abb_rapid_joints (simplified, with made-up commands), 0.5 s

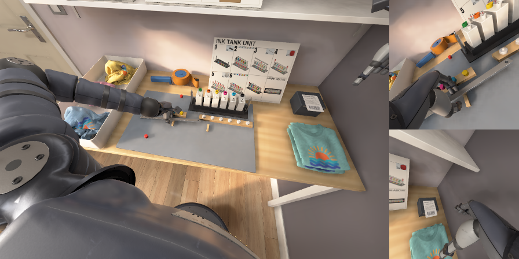R joints 97 34 -80 72 -123 88 -119, 701 -259 342, 0 0 -100, 89 -46 0, 96, tips 15 -12 123, 21 106 124, 4 106 125, -13 107 122, -28 104 102. L joints 84 72 -123 116 23 -50 100, 470 361 28, 2 -5 -100, -94 -34 0, 25, tips 15 -27 124, 23 -67 125, 6 -67 125, -10 -40 66, -21 -39 59. Torso joints 720. Base. Head 27 56. Camera 114 32 619, 50 25 -83, 46 -89 0
T_ROB_R: MoveAbsJ [96.6,34.1,-79.7,71.6,-122.5,87.8,-118.5], v10, fine, tool0;
T_ROB_R: g_MoveTo 96.0;
T_ROB_R: Set_thumb [15.0,-12.0,123.1];
T_ROB_R: Set_index [21.1,105.7,124.2];
T_ROB_R: Set_middle [4.0,106.3,125.3];
T_ROB_R: Set_ring [-12.5,106.7,121.6];
T_ROB_R: Set_little [-28.1,104.4,102.2];
T_ROB_L: MoveAbsJ [84.2,72.0,-123.1,115.7,23.0,-50.4,100.1], v10, fine, tool0;
T_ROB_L: g_MoveTo 25.0;
T_ROB_L: Set_thumb [15.3,-26.7,124.4];
T_ROB_L: Set_index [23.4,-66.5,125.4];
T_ROB_L: Set_middle [6.3,-67.0,125.4];
T_ROB_L: Set_ring [-9.8,-40.2,66.1];
T_ROB_L: Set_little [-21.0,-38.8,59.2];
Set_torso [720.2];
Set_base [0.0,0.0,0.0];
Set_head [27.1,56.0];

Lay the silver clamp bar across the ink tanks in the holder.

T_ROB_L: MoveAbsJ [84.2,72.1,-123.1,115.8,23.0,-50.5,100.1], v10, fine, tool0;
T_ROB_L: g_MoveTo 11.5;
T_ROB_L: Set_thumb [15.4,-34.0,124.4];
T_ROB_L: Set_index [23.5,-58.6,125.5];
T_ROB_L: Set_middle [6.3,-59.0,125.5];
T_ROB_L: Set_ring [-10.1,-40.2,65.8];
T_ROB_L: Set_little [-21.4,-38.9,58.7];
